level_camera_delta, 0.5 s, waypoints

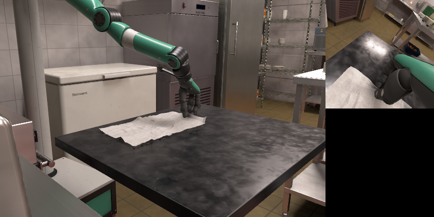R 110 333 1232, -9 99 -9, 71 12 69, 2, tips 21 45 153, 30 68 155, 6 68 155. Camera 1116, 0 25 97, 100 0 0

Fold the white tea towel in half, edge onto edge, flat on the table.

R500502500504500495498t500508500i500492499m500493500
